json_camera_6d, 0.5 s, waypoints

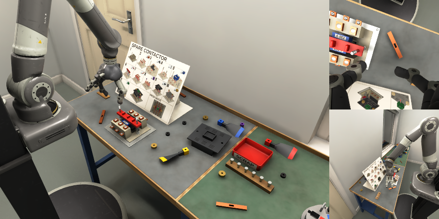R -258 -63 1276, -7 85 52, -87 -31 39, 61, tips 0 -52 176, 30 124 157, 0 32 161, -30 125 157. Base. Camera 831, -1 -80 -60
{"arm": {"position": [-0.258, -0.063, 1.276], "rotation": [-0.492, 0.419, -0.763, -0.867, -0.311, 0.388], "gripper": 0.061, "thumb": [0.000, -0.052, 0.176], "index": [0.030, 0.124, 0.157], "middle": [0.000, 0.032, 0.161], "ring": [-0.030, 0.125, 0.157]}, "base": [0.000, 0.000, 0.000]}

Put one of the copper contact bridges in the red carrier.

{"arm": {"position": [-0.314, -0.013, 1.317], "rotation": [-0.020, 0.493, -0.870, -1.000, -0.028, 0.007], "gripper": 0.036, "thumb": [0.000, -0.031, 0.158], "index": [0.030, 0.124, 0.157], "middle": [0.000, 0.029, 0.161], "ring": [-0.030, 0.125, 0.157]}, "base": [0.000, 0.000, 0.000]}
